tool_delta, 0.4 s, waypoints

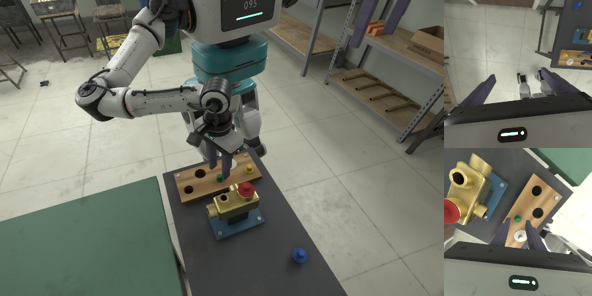R -16 540 412, 0 100 0, -71 0 70, 42. L 374 236 595, 0 100 0, -84 0 -54, 128. Base. Camera 610, -1 74 68, 100 2 0

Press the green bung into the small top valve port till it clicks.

R500500534500500500460 L500500500 B500500500
